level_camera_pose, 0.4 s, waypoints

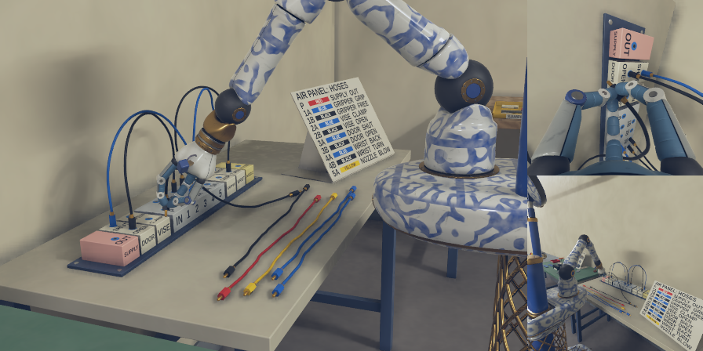R -214 407 1237, -58 81 4, -57 -44 69, 2, tips 0 -5 141, 12 2 144, -11 2 144. Base. Camera 530, -1 27 96, 100 3 0
R446602559442581504443456569002t500500500i500500500m500500500 B500500500

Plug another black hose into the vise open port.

R440603575435571526436430531008t500511493i476491483m524491482
